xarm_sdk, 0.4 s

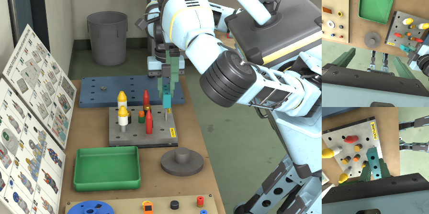R 398 -40 105, 0 -1 -100, -100 0 0, 24. L 401 163 281, 0 0 -100, 0 -100 0, 110. Base. Camera 541 1476 855, -7 -88 -46, -100 9 0
right.set_servo_cartesian([398.0, -40.2, 105.3, 179.9, -0.3, -90.0])
right.set_gripper_position(183)
left.set_servo_cartesian([400.7, 163.0, 280.7, 180.0, 0.0, 0.1])
left.set_gripper_position(850)
base.move(0.0, 0.0, 0.0)

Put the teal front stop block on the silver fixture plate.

right.set_servo_cartesian([397.9, -40.6, 95.1, 179.8, -0.3, -90.0])
right.set_gripper_position(0)
left.set_servo_cartesian([400.6, 162.9, 280.7, 180.0, 0.0, 0.1])
base.move(-0.1, 0.1, 0.0)
